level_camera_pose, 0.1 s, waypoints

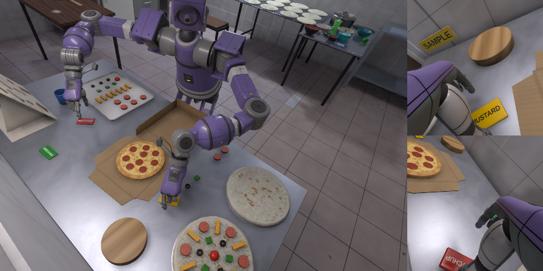R -460 676 732, 4 100 -2, 4 -2 -100, 50, tips 15 2 124, 16 92 126, 6 44 73, -10 40 65. L -37 717 365, 0 100 1, 19 -1 98, 49, tips 15 -3 125, 15 -90 126, 6 -44 74, -10 -40 66. Base. Camera 759, 9 72 68, 99 -12 0
R385669433504600498504498400050t500500500i500500500m500500500r500500500 L491679341500600501519499598049t500500500i500500500m500500500r500500500 B500500500

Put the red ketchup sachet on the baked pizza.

R382680435500600500508500400048t500501500i500499500m499500501r500500501 L491680341499600500520500598048r500500499
